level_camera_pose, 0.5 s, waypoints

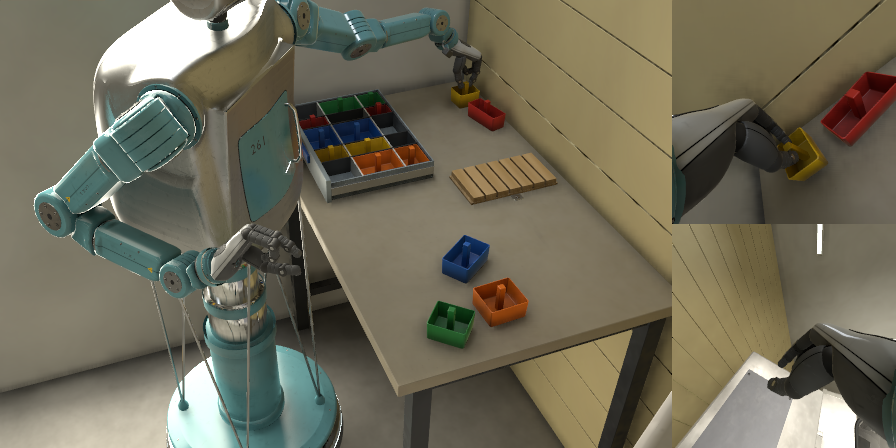R -94 816 929, 92 11 -38, 10 -99 -4, 11, tips 15 28 125, 15 65 126, 6 43 74. L 328 1046 1919, 0 100 -1, -92 0 -39, 3, tips 15 -33 124, 16 -60 126, 6 -43 74. Base. Camera 1107, -2 62 78, 100 3 0
R477704482592511462510401496011t500500500i500500500m500500500 L582761730500600499408500461003t500500500i500500500m500500500 B500500500

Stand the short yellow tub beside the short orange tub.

Rm500500499 L582762730500600499408500461000t501490497i502510496m500500496
